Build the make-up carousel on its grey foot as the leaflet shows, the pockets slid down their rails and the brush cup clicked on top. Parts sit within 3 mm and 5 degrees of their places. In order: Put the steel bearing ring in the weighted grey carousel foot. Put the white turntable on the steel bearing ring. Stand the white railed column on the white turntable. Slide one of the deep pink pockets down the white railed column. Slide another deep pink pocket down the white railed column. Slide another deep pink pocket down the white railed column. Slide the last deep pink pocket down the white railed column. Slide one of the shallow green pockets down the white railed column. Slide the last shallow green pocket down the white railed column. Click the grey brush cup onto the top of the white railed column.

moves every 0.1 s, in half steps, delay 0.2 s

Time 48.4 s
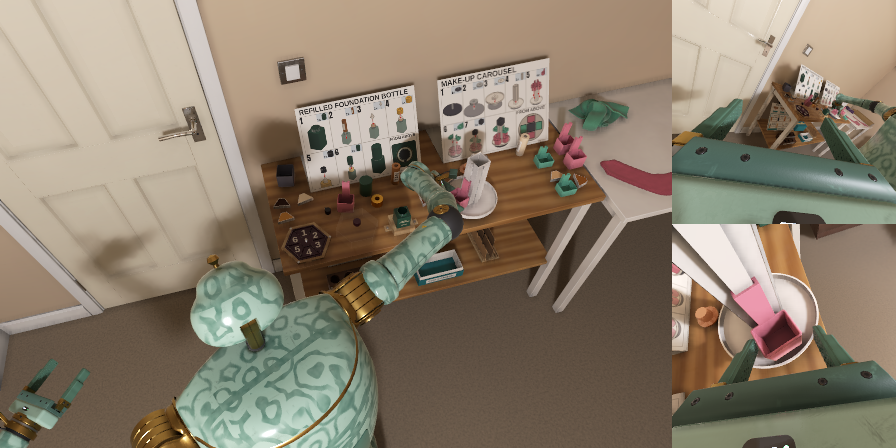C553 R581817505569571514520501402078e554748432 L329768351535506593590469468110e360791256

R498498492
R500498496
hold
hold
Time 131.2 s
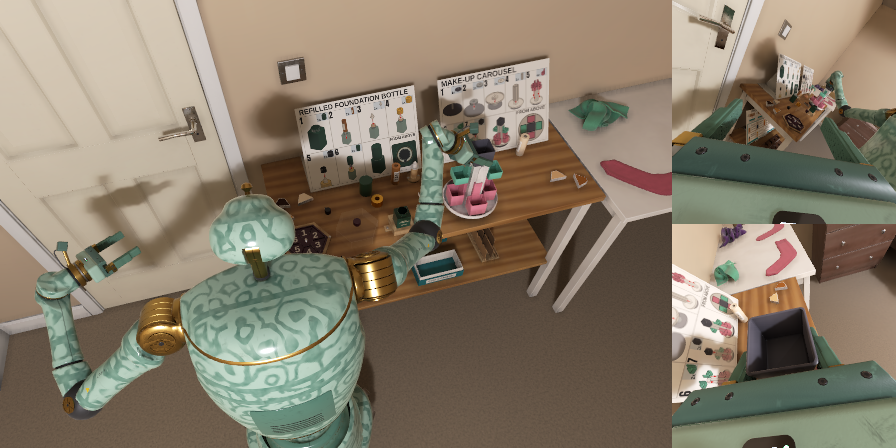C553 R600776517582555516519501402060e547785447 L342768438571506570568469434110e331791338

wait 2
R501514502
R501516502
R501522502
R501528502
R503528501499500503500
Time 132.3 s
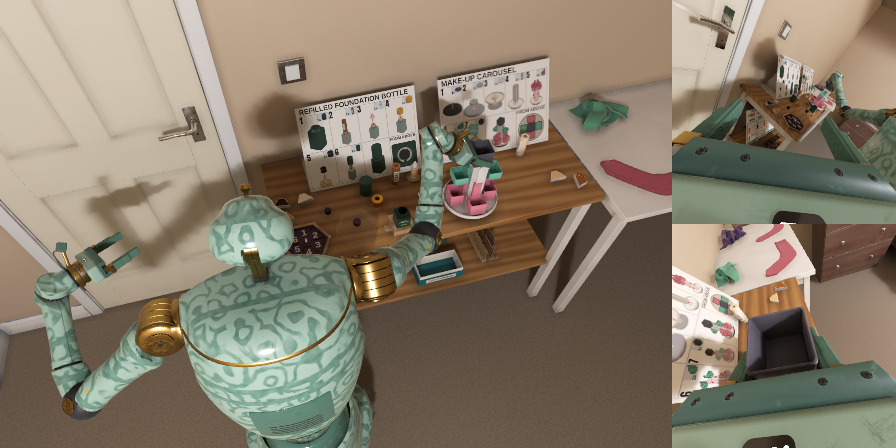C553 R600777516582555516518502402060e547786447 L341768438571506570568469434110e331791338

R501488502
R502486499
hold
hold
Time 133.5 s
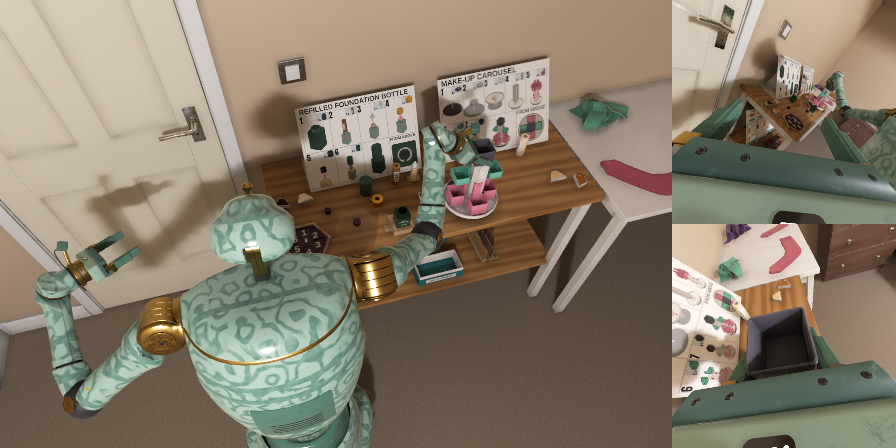C553 R600777518580556521525501403060e548786446 L342768438571506570568469434110e331791339

hold
hold
R500498500500500500520
R497496499
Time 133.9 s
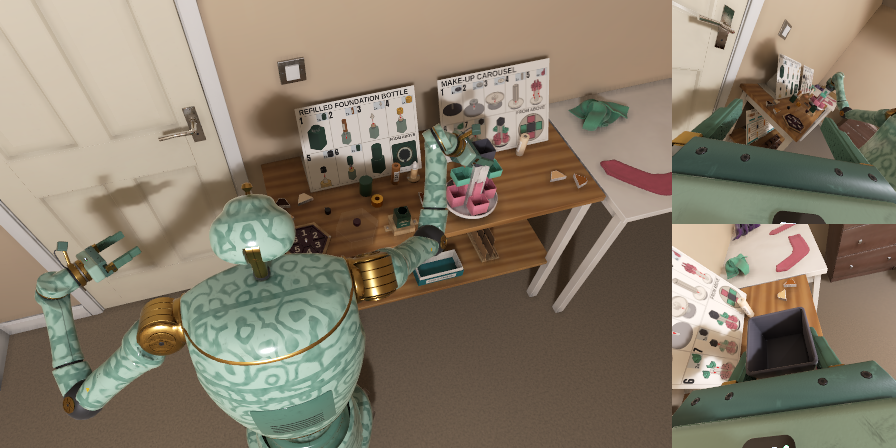C553 R600777518579556524529501404060e549787444 L342768438571506570568469434110e331791338

R486482494
R476462492
R477436494
R491420496
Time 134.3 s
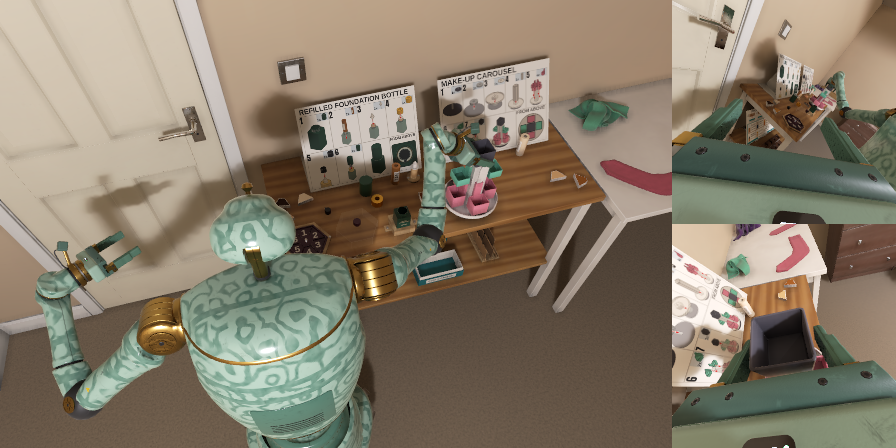C553 R598773517579556525529501404080e547786446 L342768438571506570568469434110e331791338

R530422505
R566430516
R585436522
R587436521
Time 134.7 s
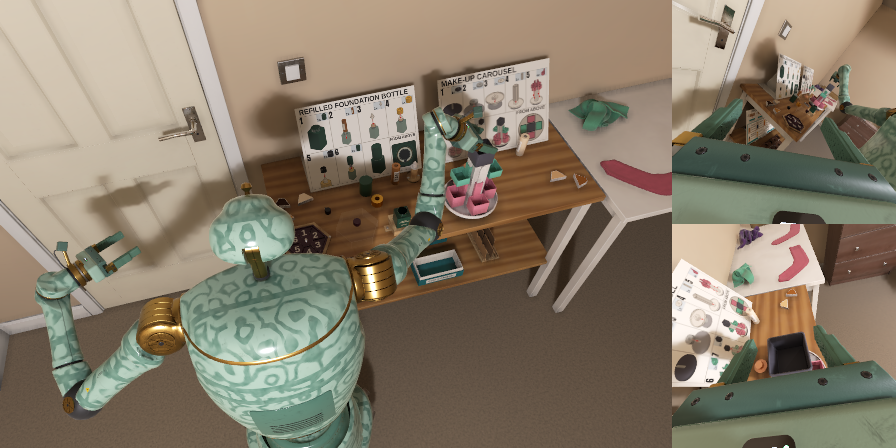C553 R603757518579556524528501404080e549775452 L342768438571506570568469434110e331791338

R584436520
R580440520
R566450516
R548464511502498499500
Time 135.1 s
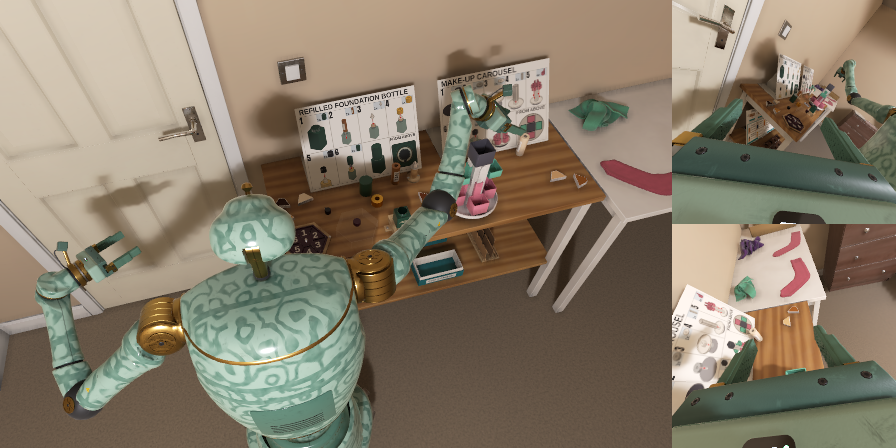C553 R620744522579556523528500404080e555754454 L342768438571506570568469434110e331791338

R528480506
R510492502
hold
hold
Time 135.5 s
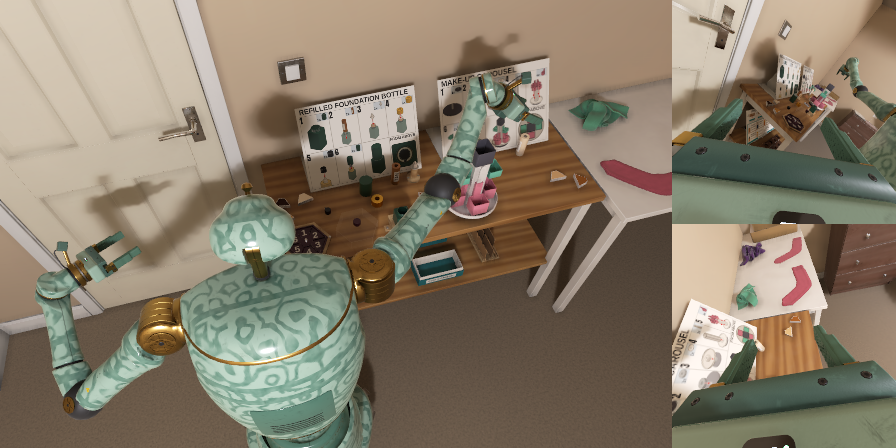C553 R627739524579556524529501404080e554745455 L342768438571506570568469434110e331791338

hold
hold
hold
hold
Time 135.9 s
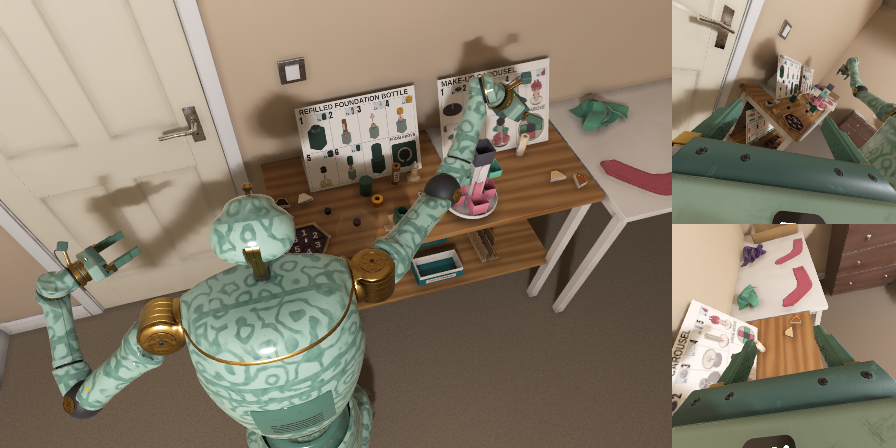C553 R627739524579556524529501404080e555745455 L342768438571506570568469434110e331791338

hold
hold
hold
hold
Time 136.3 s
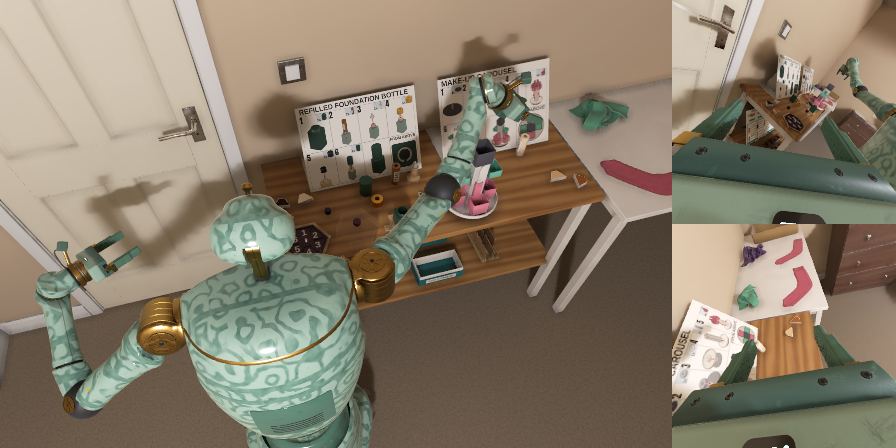C553 R627739524579556524529501404080e555745455 L342768438571506570568469434110e331791338

done
